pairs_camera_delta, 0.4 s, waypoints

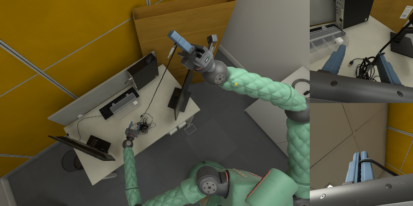R 54 -195 540, -74 -44 -51, -37 -37 85, 3. L -172 183 1651, 24 -76 60, 97 18 -15, 60. Camera 1830, -8 -32 -94

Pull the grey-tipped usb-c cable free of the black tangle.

R: position x=+3 y=-3 z=-12 grip=-3 | L: position x=-6 y=-10 z=+13 rotation rx=-1.0 ry=-0.1 rz=+0.1
